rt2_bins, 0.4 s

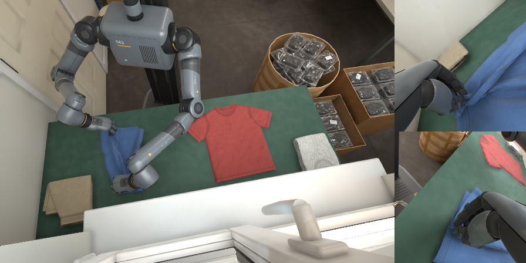R 438 -136 38, 2 -14 -99, -21 97 -14, 0, tips 17 52 119, 25 62 123, 6 60 124, -14 59 121. L 688 18 36, 5 -16 -99, -27 95 -17, 0, tips 15 -49 122, 25 -62 124, 6 -63 124, -14 -59 121. Base. Camera 768 350 974, -37 -4 -93, -13 99 1

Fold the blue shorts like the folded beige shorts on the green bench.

0 129 120 128 121 127 128 255 128 128 128 128 128 128 128 128 128 128 128 128 129 125 128 128 128 129 255 128 128 128 128 128 128 128 128 128 128 128 128 128 128 128
